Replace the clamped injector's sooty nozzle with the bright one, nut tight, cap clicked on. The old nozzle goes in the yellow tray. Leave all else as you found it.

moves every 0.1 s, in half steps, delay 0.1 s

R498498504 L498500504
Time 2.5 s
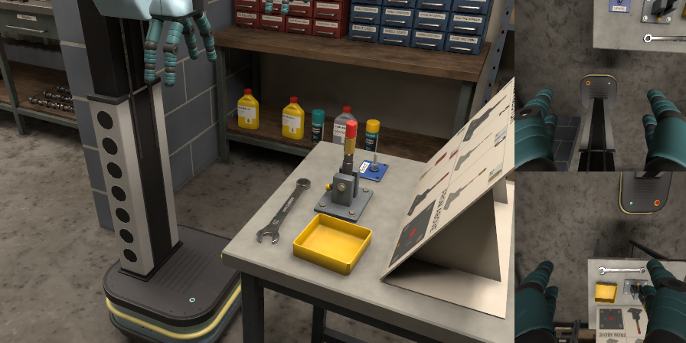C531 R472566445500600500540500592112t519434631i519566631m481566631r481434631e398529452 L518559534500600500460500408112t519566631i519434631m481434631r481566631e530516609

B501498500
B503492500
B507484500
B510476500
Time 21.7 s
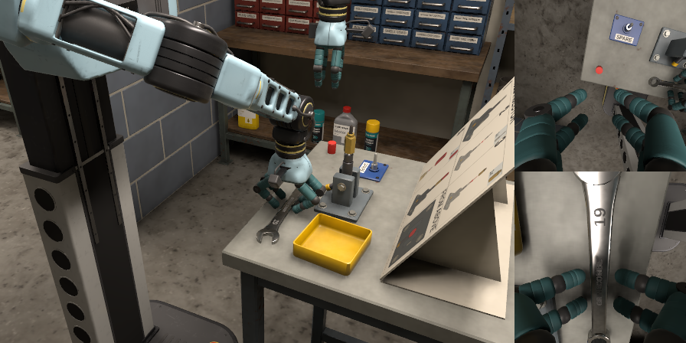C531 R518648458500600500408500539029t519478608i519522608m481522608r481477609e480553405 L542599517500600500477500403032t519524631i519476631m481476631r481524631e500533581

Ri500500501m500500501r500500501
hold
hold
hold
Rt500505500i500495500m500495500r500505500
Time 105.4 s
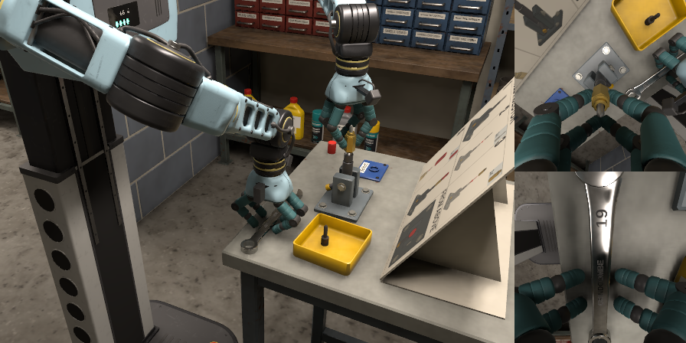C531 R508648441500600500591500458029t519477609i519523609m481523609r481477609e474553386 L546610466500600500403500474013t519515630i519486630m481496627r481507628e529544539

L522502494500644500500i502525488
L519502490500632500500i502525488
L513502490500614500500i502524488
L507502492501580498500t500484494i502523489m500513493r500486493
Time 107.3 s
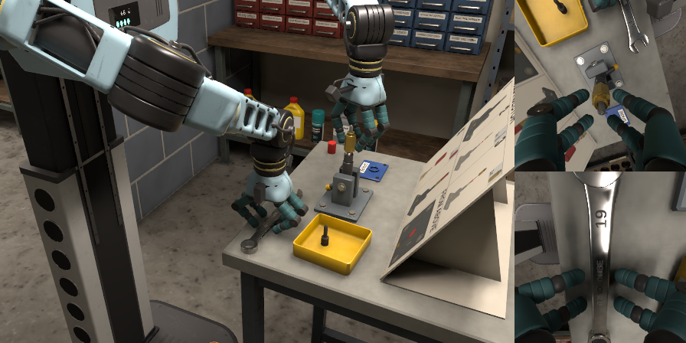C531 R508648441500600500591500458029t519477609i519523609m481523609r481477609e474553386 L551610464500600500435500576028t519523631i519479631m481482630r481518630e530542537

L477498510500368500500
L476498505500360500500
L474498500500356500500r500501500
L476500497500356500500
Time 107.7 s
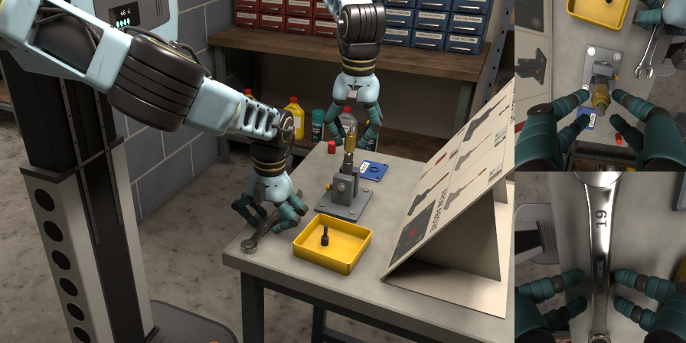C531 R508648441500600500591500458029t519477609i519523609m481523609r481477609e474553386 L548610466500600500401500516027t519522631i519479631m481479631r481521631e529542539

L475500492500356500500
L479500487500356500500
L481498484500356500500
L485498479500356500500
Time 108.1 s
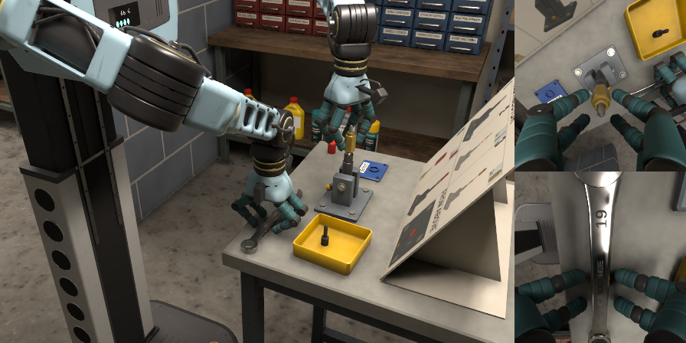C531 R508648441500600500591500458029t519477609i519523609m481523609r481477609e474553386 L545610465500600500423500436027t519522631i519479631m481479631r481521631e529544539

L488498476500356500500
L493500475500356500500e503508476
L498500478500356500500
L505498478500356500500
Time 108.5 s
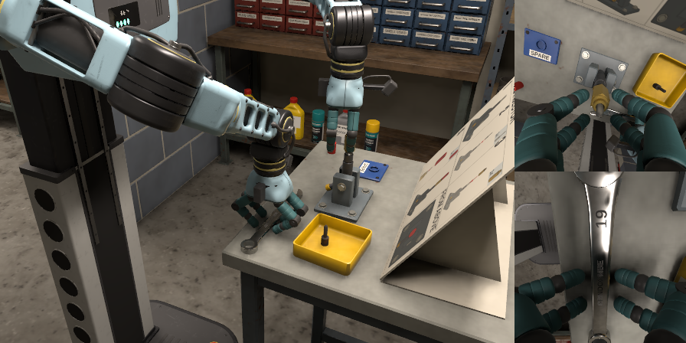C531 R508648441500600500591500458029t519477609i519523609m481523609r481477609e474553386 L543610461500600500496500400027t519522631i519479631m481479631r481521631e529547536

L508498480500356500500
L512498481500356500500
L515500484500356500500
L517498490500356500500
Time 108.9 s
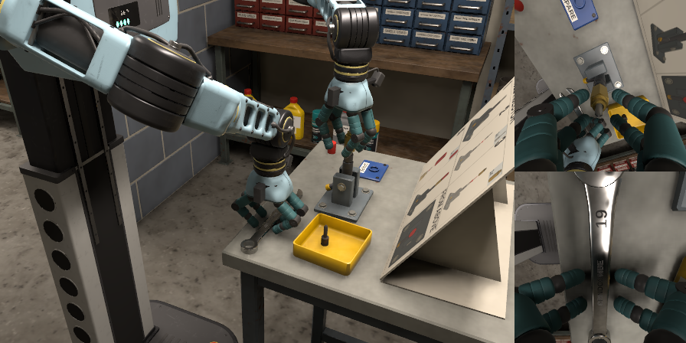C531 R508648441500600500591500458029t519477609i519523609m481523609r481477609e474553386 L544610458500600500572500431027t519522631i519479631m481479631r481521631e529548533

L519500495500356500500
L520500499501356498500
L520498504501356498500
L519498508500356500500
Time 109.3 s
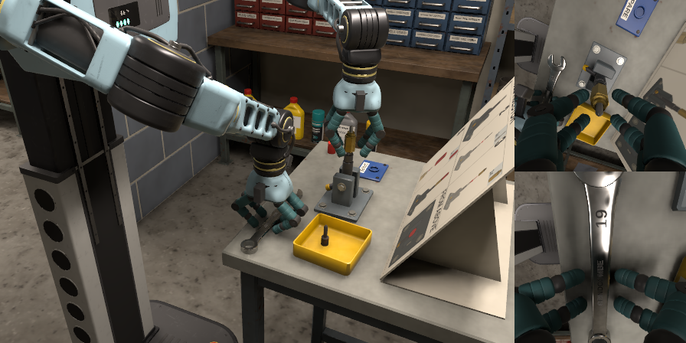C531 R508648441500600500591500458029t519477609i519523609m481523609r481477609e474553386 L548610457500600500600500508027t519522631i519479631m481479631r481521631e529551531

L516498513500360500500
L514500514500378500500
L508500512500402500500e498504506
L503500508500438500500e500498504
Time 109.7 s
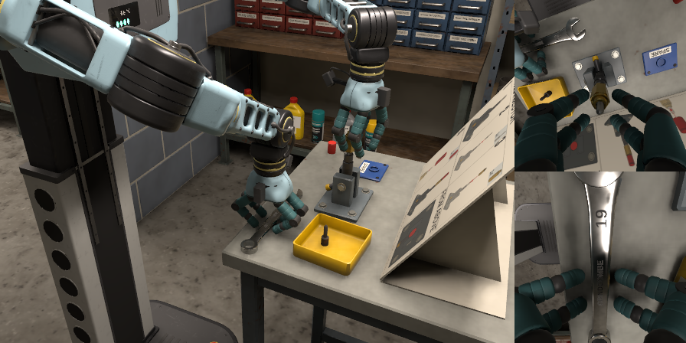C531 R508648441500600500591500458029t519477609i519523609m481523609r481477609e474553386 L551610458500600500563500578027t519522631i519479631m481479631r481521631e528553531

hold
hold
hold
hold
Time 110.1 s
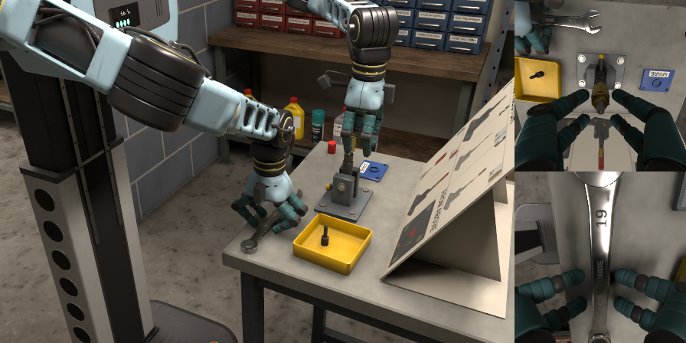C531 R508648441500600500591500458029t519477609i519523609m481523609r481477609e474553386 L552610459500600500539500592027t519522631i519479631m481479631r481521631e529552532

Rm500499500 L496498500t500495500i500504500m500505500r500496500
hold
Li500504500m500505500r500496500
Lt500495500i500504500m500505500r500496500
Li500504500r500496500
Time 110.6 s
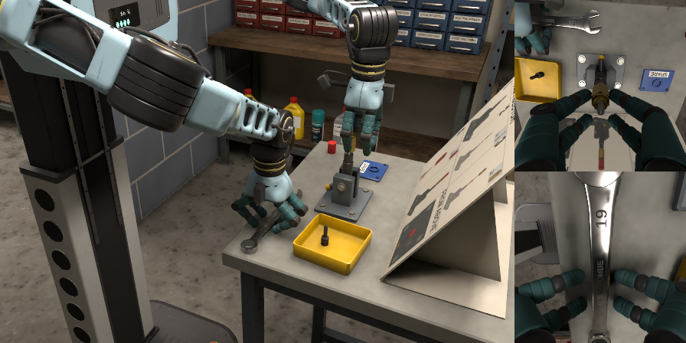C531 R508648441500600500591500458029t519477609i519523609m481522609r481477609e474553386 L552610459500600500539500592019t519517631i519482631m481483631r481518631e529552532

Rm500501500 Lt500496499i500506498m500506498r500495498
Lt500488494i500520491m500519491r500481492
L496498498500506500500t500479489i500531482m500529482r500471483
L493498495500534500500t500480490i500530483m500524485r500476486
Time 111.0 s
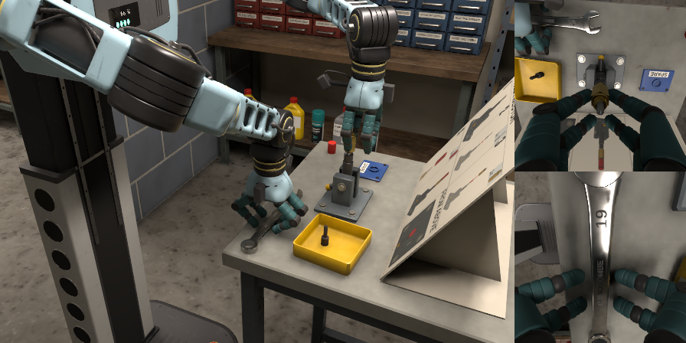C531 R508648441500600500591500458029t519477609i519523609m481522609r481477609e474553386 L552610460500600500539500592014t519515631i519484631m481491629r481511629e529552532

L491498490500568500500t500482492i500528486m500517490r500482490
Rr500501500 L486498486501602498500t499481492i500529485m500518490r500482490
L482498486501626498500i500529484r500481489
L477498488500638500500
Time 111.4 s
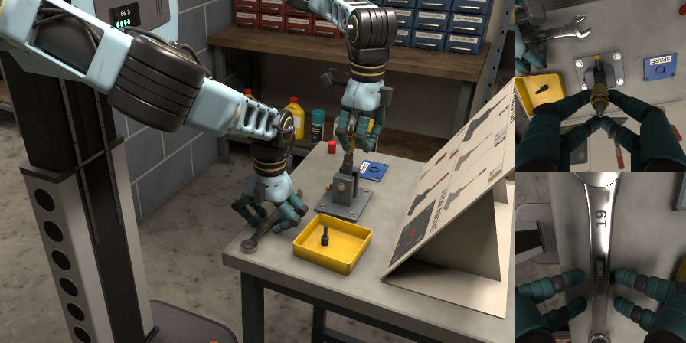C531 R508648441500600500591500458029t519477609i519522609m481523609r481477609e474553386 L551610458500600500566500575013t519514630i519485630m481496627r481506627e529552531

L475498492500644500500t500482492i500528485r500482490
L476498497500644500500t500483492i500527486m500516490r500484491
L473498502500646500500t500484493i500526488m500515492r500485492
Rr500499500 L475498507500646500500i500525488m500514492r500486492
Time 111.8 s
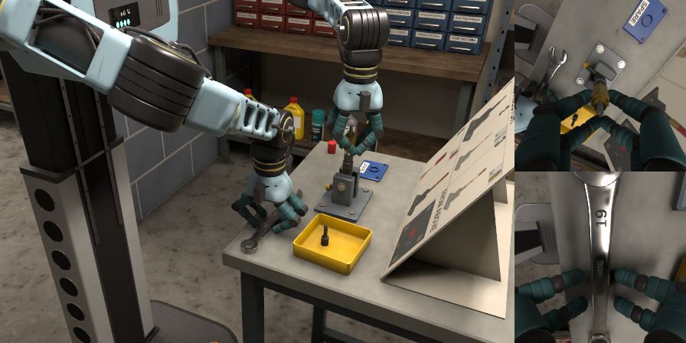C531 R508648441500600500591500458029t519477609i519522609m481523609r481478609e474553386 L548610457500600500600500503013t518514630i519485630m481496627r481506627e529550531

L478498513500646500500t500485494r500486493
L481498516500644500500i500524489m500513493r500487493
L484498519500644500500t500486494i500523489
L489498521500644500500m500512494r500488494
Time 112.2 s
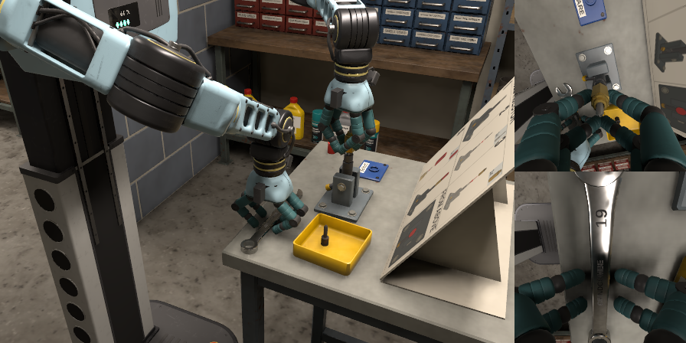C531 R508648441500600500591500458029t519477609i519522609m481523609r481477609e474553386 L544610458500600500568500427013t518514630i519485631m481496627r481506627e529549533

L495498524500644500500t500487495i499521491m500510495r500490495
L499498523500646500500r500489495e500484517
L504498523500646500500e500482517
L509498521500646500500i499520491r500490495e500480515
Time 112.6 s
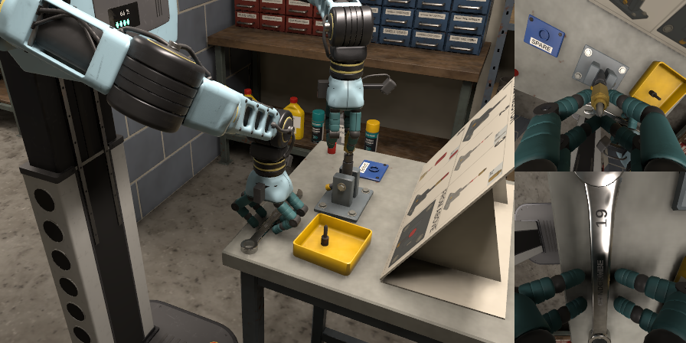C531 R508648441500600500591500458029t519477609i519522609m481523609r481477609e474553386 L543610462500600500490500401013t518514631i519485631m481495627r481507628e529547537

L512500518500644500500
L517500516500644500500t500489496i499519492m500508496r500491496
L519498512500644500500i499519492
L521498506500644500500i499519492m500509496
